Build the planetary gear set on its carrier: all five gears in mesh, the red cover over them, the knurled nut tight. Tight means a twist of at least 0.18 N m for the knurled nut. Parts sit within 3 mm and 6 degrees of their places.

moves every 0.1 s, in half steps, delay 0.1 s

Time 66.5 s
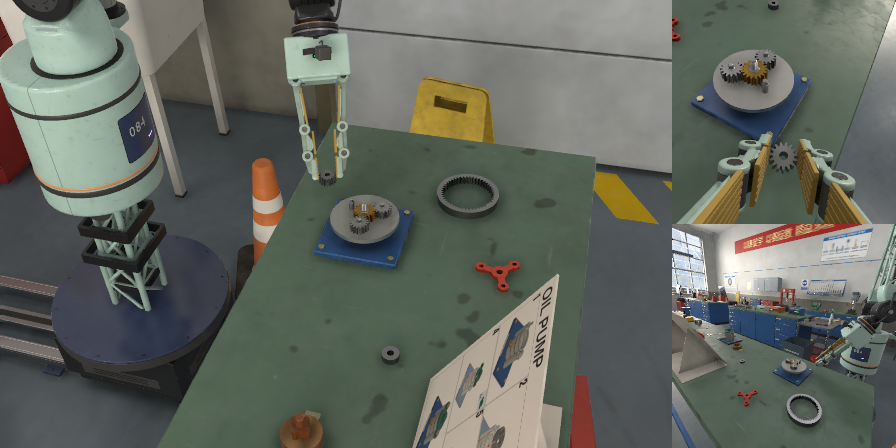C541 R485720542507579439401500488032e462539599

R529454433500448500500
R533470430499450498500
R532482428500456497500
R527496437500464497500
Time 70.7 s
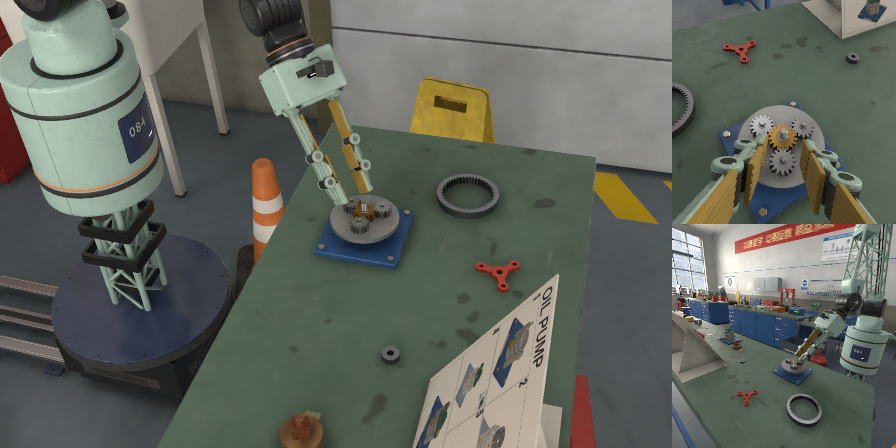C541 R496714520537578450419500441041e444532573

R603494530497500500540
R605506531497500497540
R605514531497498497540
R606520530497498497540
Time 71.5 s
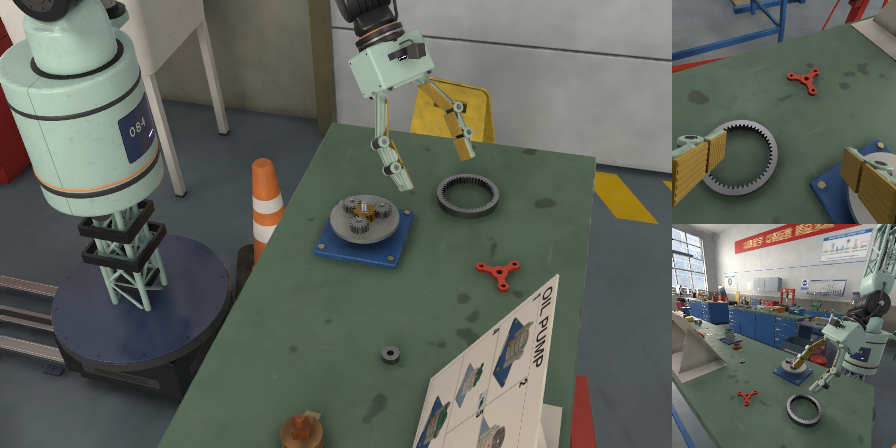C541 R537716532537577448419499441138e462542589

R565530517499498496500
R539522510
R518510503
hold
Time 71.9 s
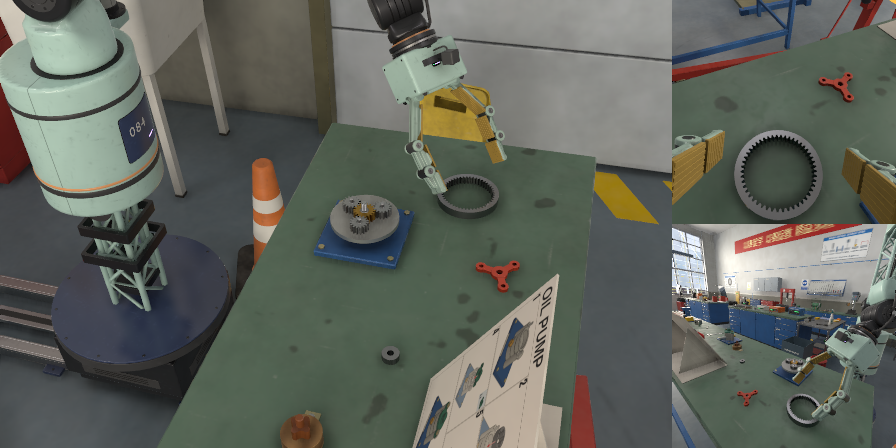C541 R551722536538576447419499441138e471550592

hold
R500500500499498498500
hold
hold
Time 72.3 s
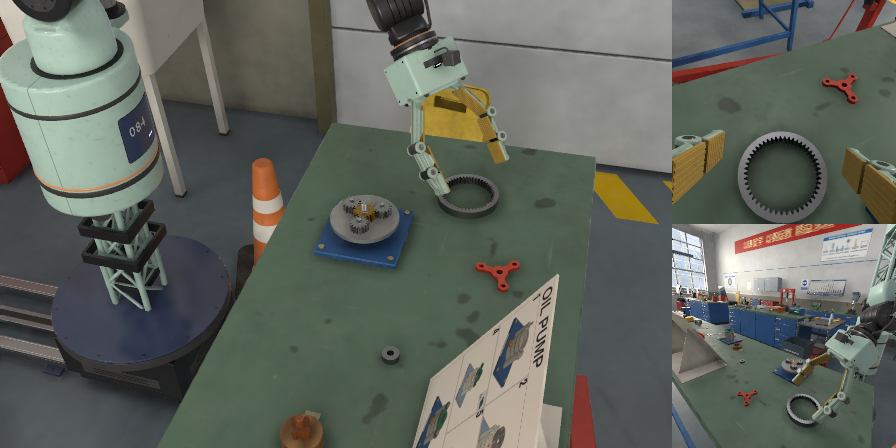C541 R551722536539576448420500440138e472551592

R496522498
R495544497500500500490
R496552495
R499538498
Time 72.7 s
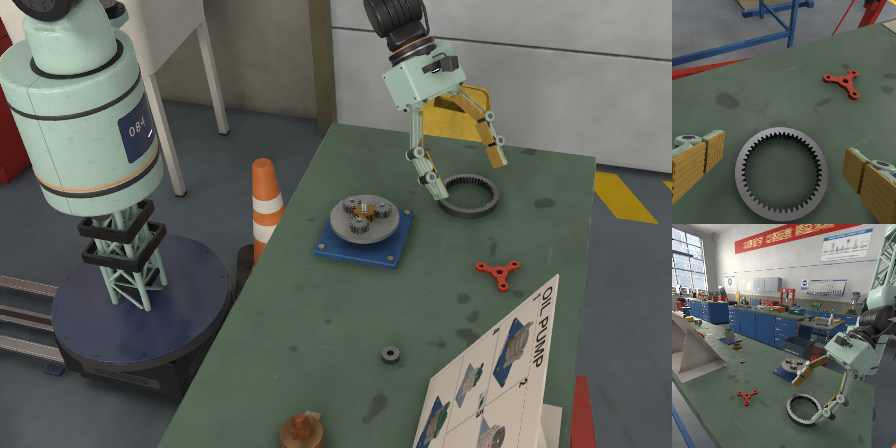C541 R551727536539576447420500440138e474554591

R498520501
hold
hold
R500500500500500500475
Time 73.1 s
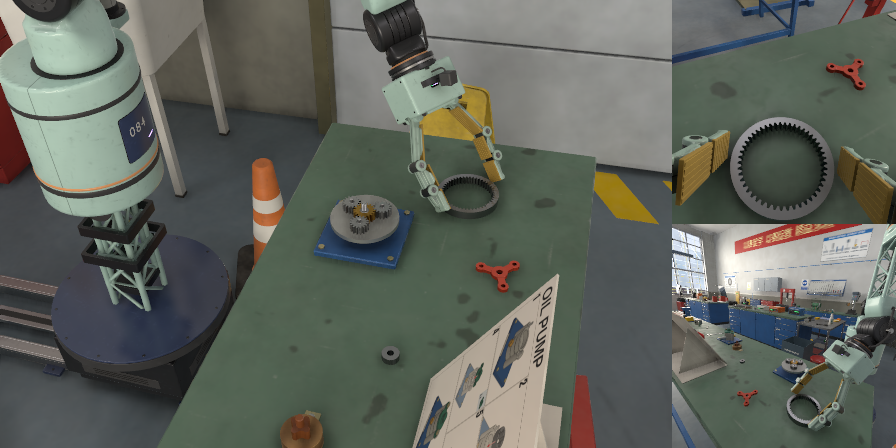C541 R551732536539575447420500440128e477558590

hold
hold
hold
hold
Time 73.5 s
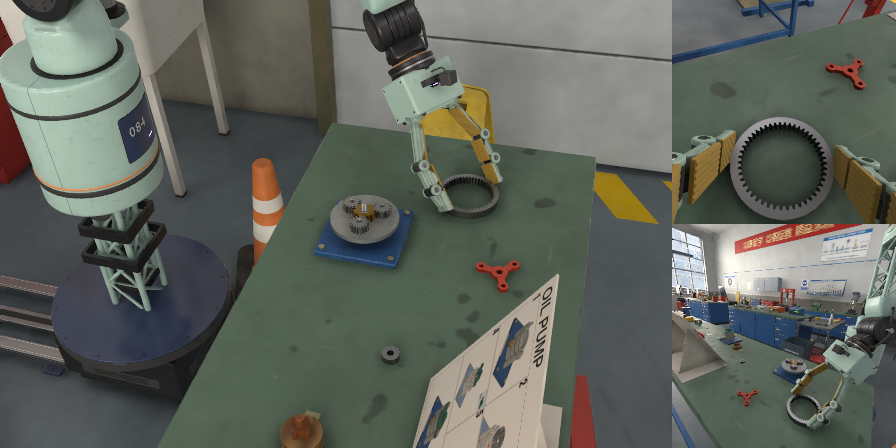C541 R551732536539575447420500440115e477558590

hold
R496474498
R491448495
R470424485501502502500
R447418476501504502500
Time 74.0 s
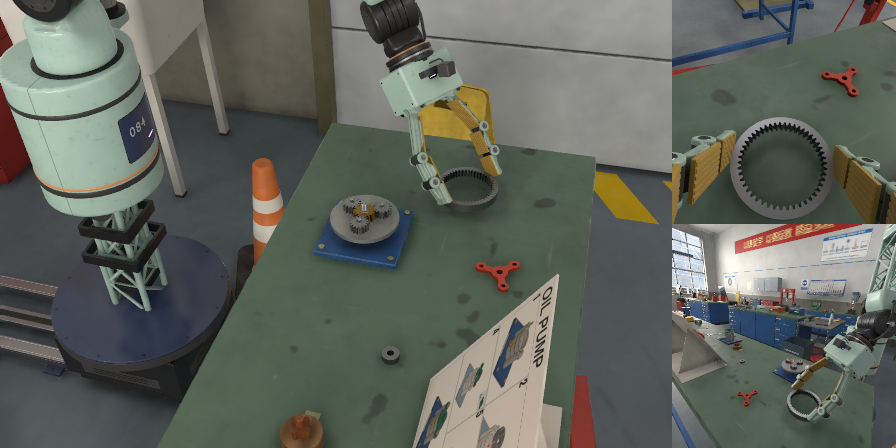C541 R549725535540575447420500440115e474554591

R426428465502506499500
R413442459500506500500
R407462454498508501500
R404472454498508501500
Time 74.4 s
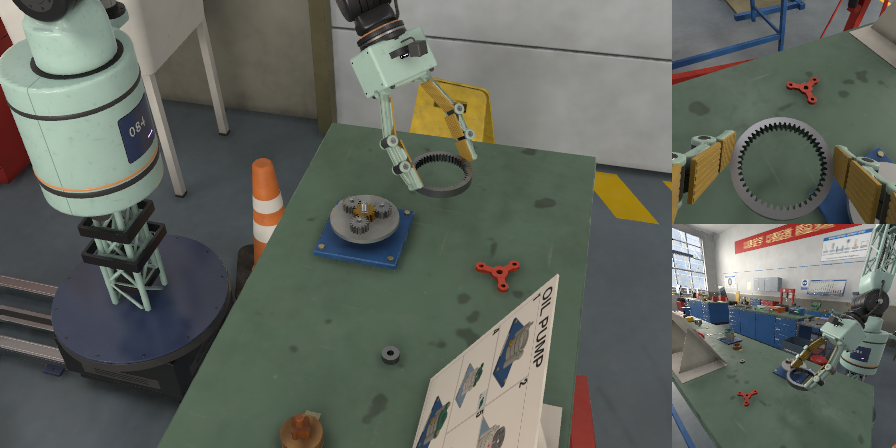C541 R534712528539576447419501442115e460540587

R400482452498508501500
R400492452500508503500
R401504454
R409514457498506501500
